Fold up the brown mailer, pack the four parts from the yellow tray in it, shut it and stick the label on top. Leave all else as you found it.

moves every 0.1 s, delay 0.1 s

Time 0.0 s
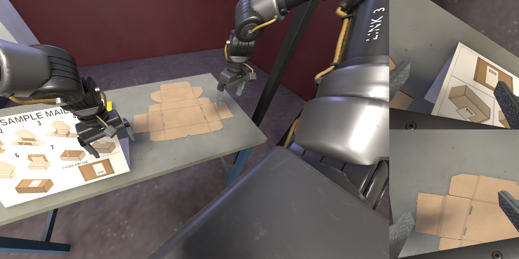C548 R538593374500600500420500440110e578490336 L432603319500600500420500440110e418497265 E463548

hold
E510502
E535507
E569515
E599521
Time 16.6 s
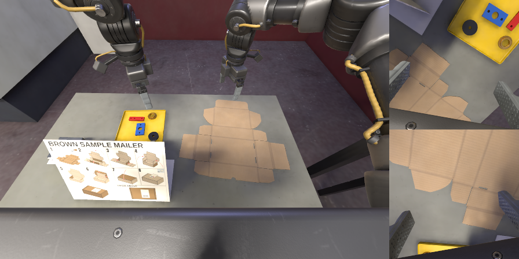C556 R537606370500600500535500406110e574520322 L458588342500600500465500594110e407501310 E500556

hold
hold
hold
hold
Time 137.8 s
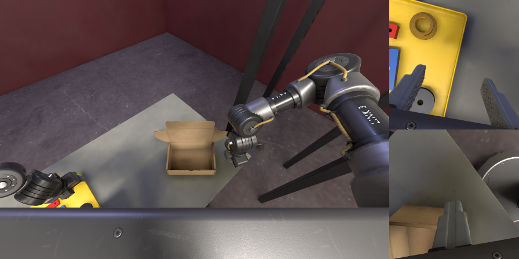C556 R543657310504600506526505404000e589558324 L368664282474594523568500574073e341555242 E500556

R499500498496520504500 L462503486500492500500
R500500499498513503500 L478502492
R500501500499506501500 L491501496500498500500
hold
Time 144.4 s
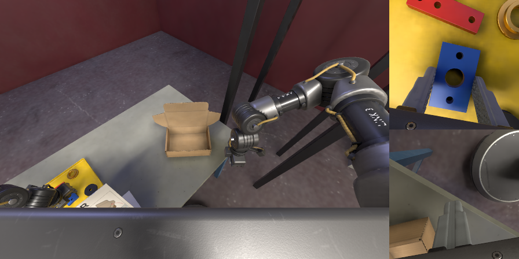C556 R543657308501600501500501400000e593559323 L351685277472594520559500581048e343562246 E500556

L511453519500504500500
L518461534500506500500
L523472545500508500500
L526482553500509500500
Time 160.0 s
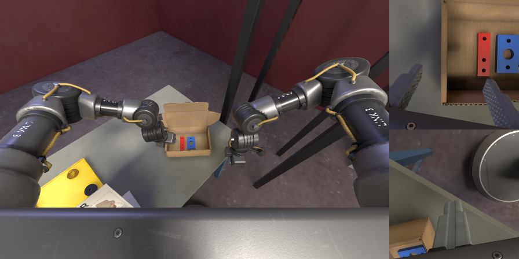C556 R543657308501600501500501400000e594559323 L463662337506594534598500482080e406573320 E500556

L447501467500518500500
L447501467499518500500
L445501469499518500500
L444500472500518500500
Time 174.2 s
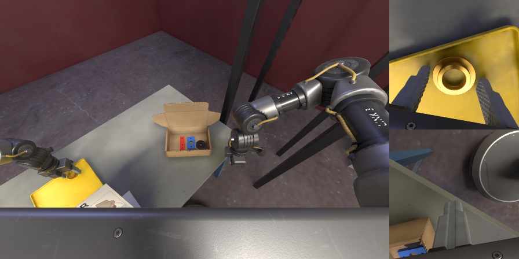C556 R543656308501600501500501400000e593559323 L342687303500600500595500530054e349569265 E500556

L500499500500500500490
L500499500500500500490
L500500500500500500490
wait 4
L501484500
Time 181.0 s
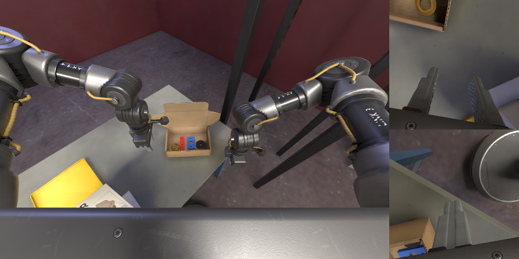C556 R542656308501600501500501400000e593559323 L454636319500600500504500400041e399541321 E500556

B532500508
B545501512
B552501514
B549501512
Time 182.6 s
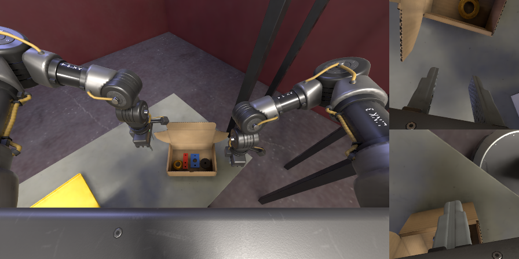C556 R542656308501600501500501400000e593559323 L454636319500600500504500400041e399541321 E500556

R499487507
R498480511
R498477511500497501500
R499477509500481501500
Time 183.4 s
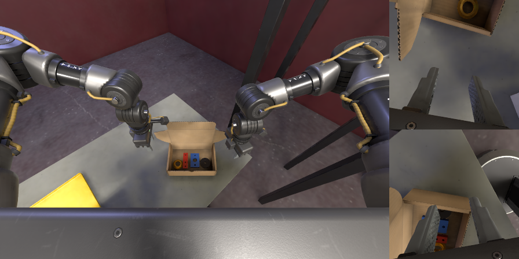C556 R542643314500600501548501412040e595547324 L454636319500600500504500400041e399541321 E500556

R498481508499448500500
R499481508500448500500
R499482509501448500500
R498484511500448500500e498482498
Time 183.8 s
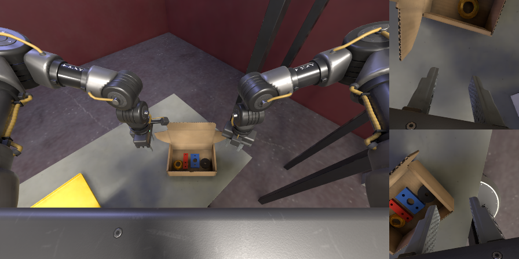C556 R541636317500600500593500463040e595540323 L454637319500600500504500400041e399541321 E500556

R497487513500448499500e497483499
R496490515500447499500e496486500 L499496501
R496491516500447500500e496490500 L499490504
R496495516500448500500e495492500 L502484512501501500500
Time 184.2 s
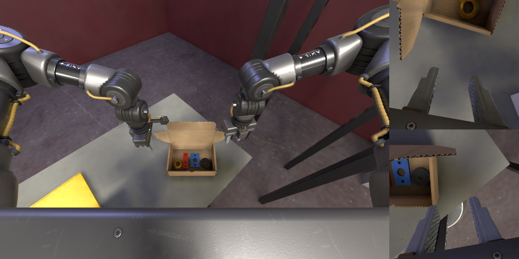C556 R540630323500600500595500531040e594534322 L454635319500600500504500400041e399541321 E500556

R496498517500448500500e494495501 L505481522501502500500
R495500519500448500500e492494501 L508486530500503500500
R494500521500448500500 L508494533
R494502522500447500500 L508502530500502500500
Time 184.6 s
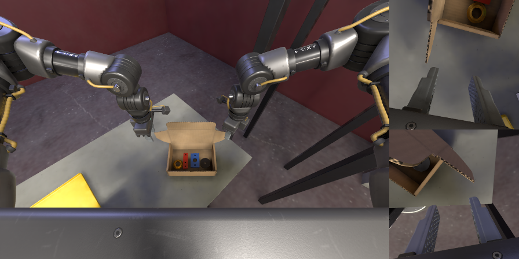C556 R538629330500600500553500585040e591531323 L456629328500600500501500400041e400535321 E500556

R494501520500451500500 L507501525
R496501513501467500500 L504501515500501500500
R498500505501485500500
hold
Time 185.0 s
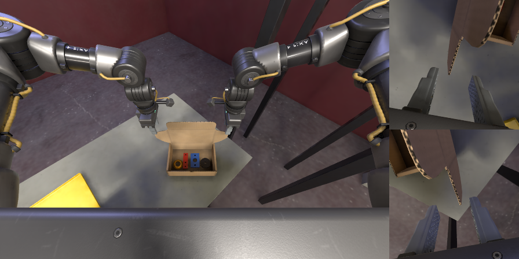C556 R536630336500600500501500600040e588529323 L458630336500600500500500400041e404536322 E500556

R500499499500500500500
hold
R500507500502500500490 L500508500503500500490
R500520501507500500500 L500520500507500500500
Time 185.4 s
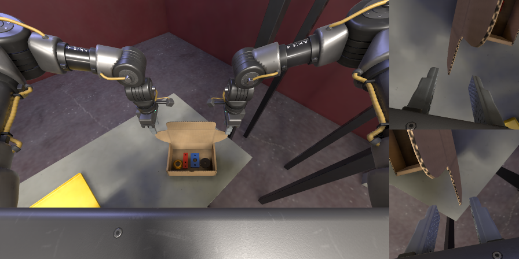C556 R536630336500600501500499600040e587529324 L458630336500600500500500400041e404536322 E500556

R500530500508500500482 L500530500508500500483
R500532501 L500531501
R500524502502500500478 L500524502502500500478
R500513502 L500513502
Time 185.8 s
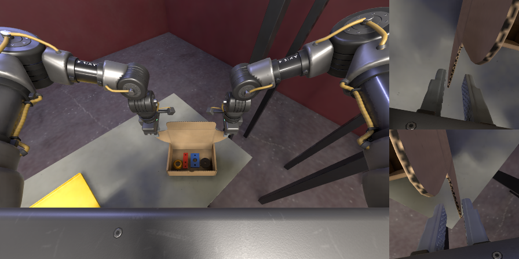C556 R536640336500600508500492600015e587536325 L458640336500600508500508400016e404543323 E500556

R500503500
hold
R500501500498500500500 L500501500499500500500
R500501503495500500500 L500501503496500500500
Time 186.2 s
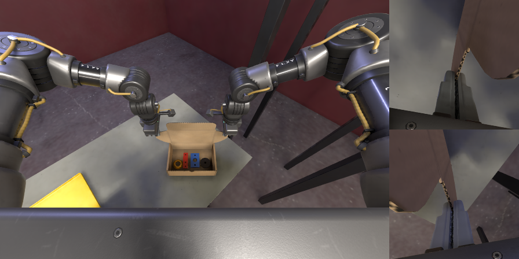C556 R536642337500600509501491600002e586539326 L458642337500600509500509400002e405545323 E500556

R500501502494505501500 L501501502494495499500
R500502497496513501500e501501500 L501501497496486499500
R499502490498525501500 L502502491498475499500
R497502485499535502500 L504502486499465498500
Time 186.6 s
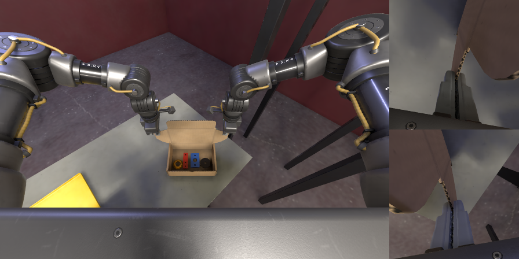C556 R536642337500600505511495599002e586539325 L458642337500600505511505401002e405545323 E500556

R494502483499542502500 L507502483499458498500e502506501
R491502482499547502500 L510502483499453498500e507505503
R488502483499549502500 L513502484499451498500e511503504
R485502485499550502500 L515501486499450498500e516498506
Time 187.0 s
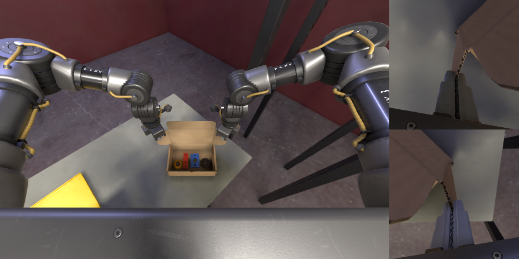C556 R534642331500600505563496578002e586542326 L460642331500600505562504422002e405548323 E500556

R483501488498549502500 L517501489498451498500e518498506
R482501491498548502500 L518501492498452498500e519500506
R483501493499544502500 L517501494499456498500
R484501496499538502500 L515501497499461498500e515500504
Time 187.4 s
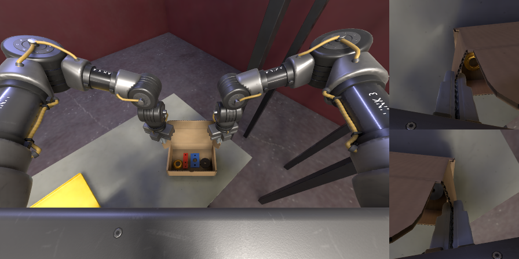C556 R527642327500600505597498524002e581545327 L467642327500600505597501475002e411547325 E500556

R488502496501528502500 L511502497501472498500
R493504493505515502500 L506503494505485499500
R498506489510505501500 L501506490510495499500e510499503
R500508487513501500500e484502503 L499508487513499500500
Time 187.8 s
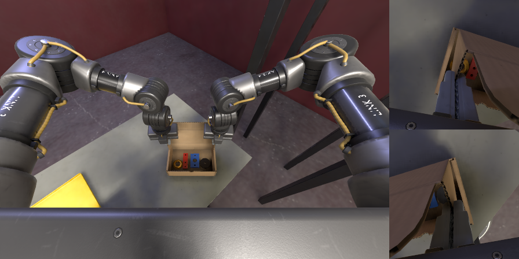C556 R524644325500599510600501493002e577548327 L470644325500599510600499507002e416548326 E500556

R500510485515500500500e471497503 L499510486515500500500
R500511485516500500500e461499502 L500511485516500500500e535505505
R500512486516500500500e453504500 L500512486516500500500e549501505
R500513487516500500500e442507496 L499512487516500501500e566501502
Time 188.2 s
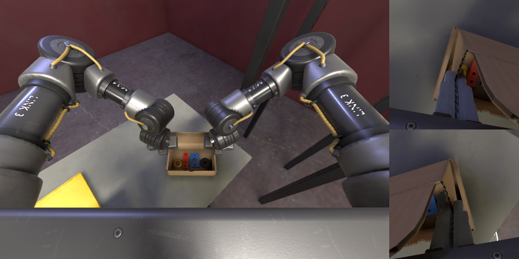C556 R524647320500595531600502493002e567548328 L471647320500595531600498506002e425549328 E500556

R501512488514500500500e435505492 L500512488514500501500e572504497
R501511489512500500500e433504487 L500510489512500500500e574506491
R500507492508500500500e449504487 L500507492508500500500e556505490
R500504495e473502492 Le529501493
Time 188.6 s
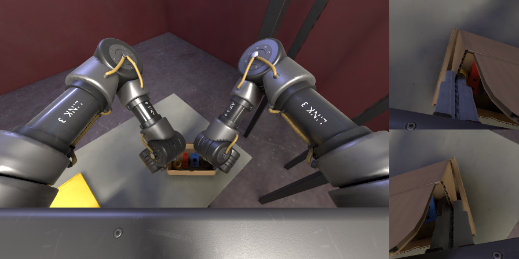C556 R524651316500587549600503494002e543550325 L470651316500587549600496505002e452550327 E500556

Re495500498 L500501499500499500526
hold
hold
L501500500500500500500
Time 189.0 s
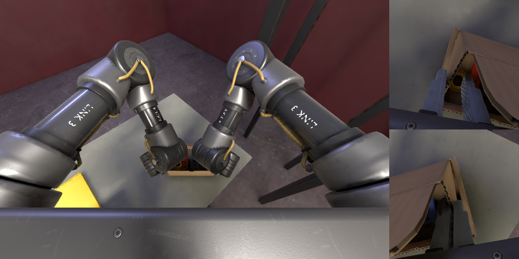C556 R524651315500586550600503494002e536550323 L470652316500586550600496506027e460551325 E500556

hold
hold
L500493496498500500500
L500482489494500500500
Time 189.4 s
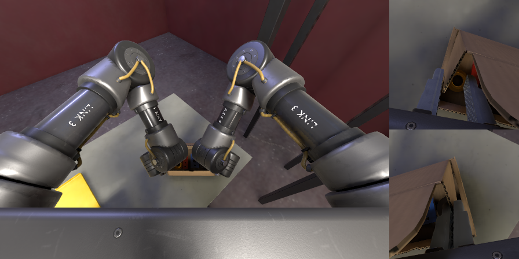C556 R524651315500586550600503494002e536550323 L470652316500586550600497506028e460551325 E500556

L491478487489500499500e466469508
L477484490485499497500e420473511
L465492496482499495500e379483506
L465495498481498490500
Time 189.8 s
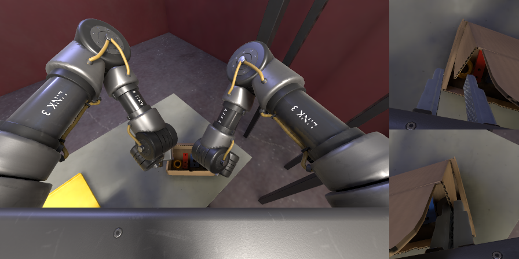C556 R523652316500586550600503494002e535550324 L465645312501593537600496507028e447542328 E500556

L471495499481497485500
L479495498482495481500
L484494499482494479500e388517448
L487493499482493477500
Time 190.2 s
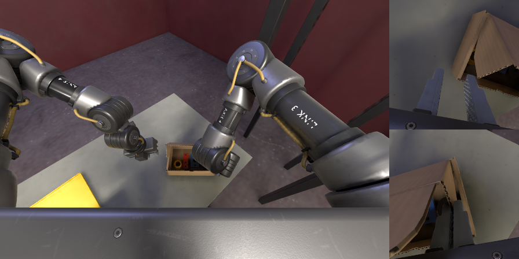C556 R524651315500586550600503494002e536550323 L455643311518597514597480515028e398541320 E500556

L490492501482492475500
L495493501483491474500
L499492502484491474500
L501492502485491475500
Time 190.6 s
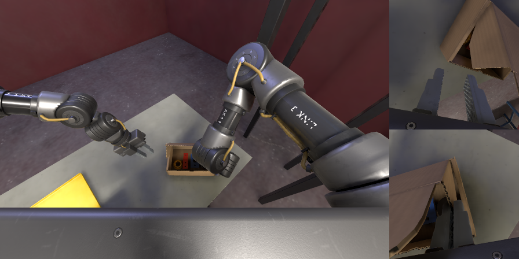C556 R524652315500586550600503494002e536551323 L452641311547588496584456532028e369548301 E500556

L503491502486491474500
L504491502486490474500
L505490503486490474500
L505489503486490475500
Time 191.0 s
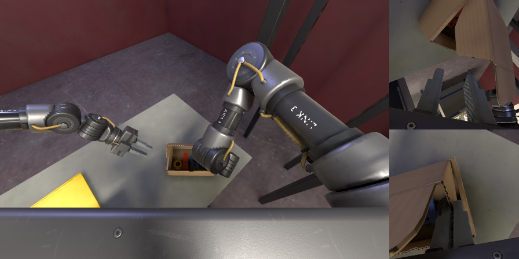C556 R524652315500586550600503494002e536551323 L453637312575566489561440552028e359556289 E500556

L505489503486490475500
L505490503486490475500
L505490504486490474500
L506489505486490474500e501529490
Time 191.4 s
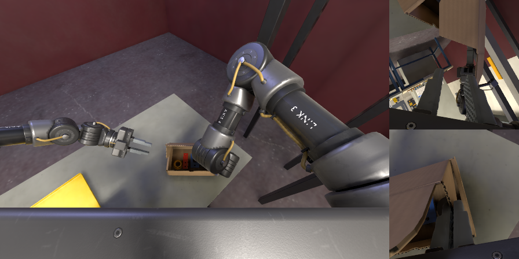C556 R524652315500586550600503494002e536551323 L455633313593536490532436570028e356565282 E500556

L508489505486490475500
L515490504488492478500
L524493503492494485500
L526496501496497492500
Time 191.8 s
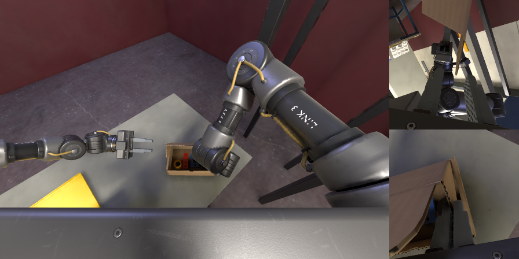C556 R524651315500586550600503494002e536550323 L459629315600505498505443582028e357576278 E500556

L517499501
L506500500499499499500
hold
hold
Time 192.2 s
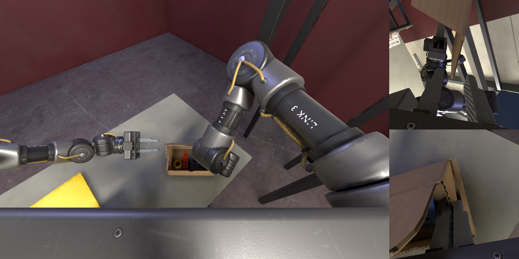C556 R524651315500586550600503494002e536550323 L464628315600500500500445584028e359581279 E500556

hold
hold
hold
L500500501
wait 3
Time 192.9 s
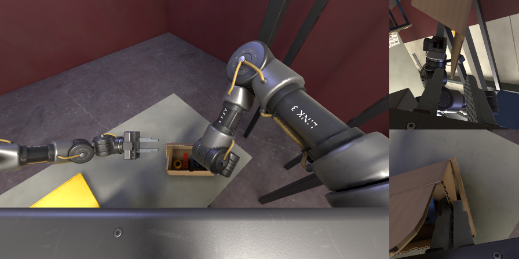C556 R524651315500586550600503494002e536550323 L464628315600500500500445584028e359581279 E500556

L512501501501501500496
L522501501502502500492
L528501501
L523500501500500500480
L514500500
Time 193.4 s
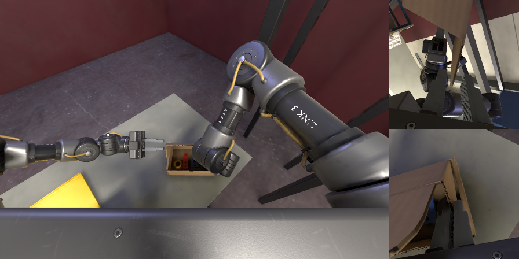C556 R524651315500586550600503494002e536550323 L471628315600500498501444583020e363583283 E500556

hold
hold
R499501500500500500526
hold
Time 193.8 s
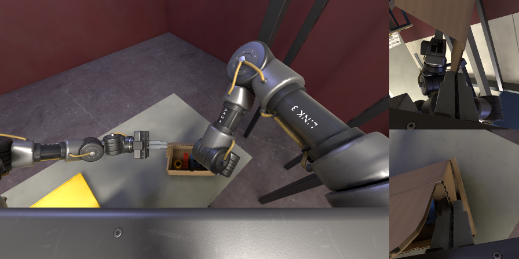C556 R524651315501586550600503493002e536550323 L474628316600500499501444583002e364585284 E500556

hold
hold
hold
hold
